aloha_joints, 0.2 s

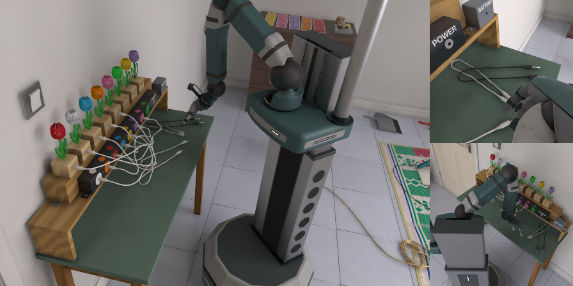R joints 66 47 138 -37 75, 259 -357 156, 65 -3 -76, -51 -76 -40, 45, tips 15 6 121, 15 88 121, 6 43 75. Torso joints 730. Base. Camera 877 855 1040, -44 -68 -59, -86 50 7
[1.151, 0.815, 2.412, -0.641, 1.315, 0.47, 0.015, 0.006, 0.121, 0.015, 0.088, 0.121, 0.006, 0.043, 0.075, 0.730, 0.000, 0.000, 0.000]

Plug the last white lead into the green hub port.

[1.232, 1.000, 2.285, -0.777, 1.162, 0.47, 0.014, 0.007, 0.121, 0.015, 0.088, 0.121, 0.006, 0.043, 0.075, 0.730, 0.000, 0.000, 0.000]
